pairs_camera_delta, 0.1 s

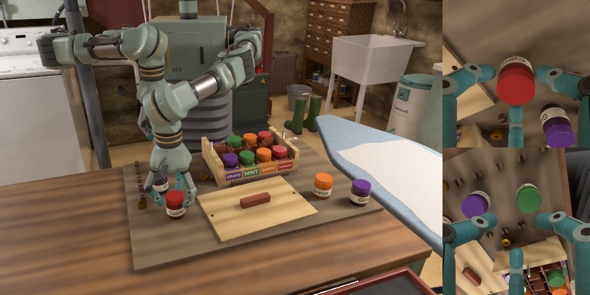R -175 -48 909, 1 88 47, 52 -41 75, 50, tips 0 -33 146, 28 16 146, -28 17 146. L -113 121 792, 1 88 47, -92 20 -34, 54, tips 0 34 146, 30 -18 147, -30 -18 146. Base. Camera 549, -1 -88 -47

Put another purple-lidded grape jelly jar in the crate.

R: position x=+0 y=+0 z=+0 grip=+1 thumb thumb_x=+0 thumb_y=-1 thumb_z=+0 index index_x=+1 index_y=+0 index_z=+0 middle middle_x=-1 middle_y=+0 middle_z=+0 | L: position x=-1 y=+0 z=+0 rotation rx=+0.0 ry=+0.2 rz=+0.1 grip=-1 thumb thumb_x=+0 thumb_y=-1 thumb_z=+0 index index_x=-2 index_y=+1 index_z=+0 middle middle_x=+1 middle_y=+1 middle_z=+0 | base forward=+0 left=+0 turn_left=+0.0
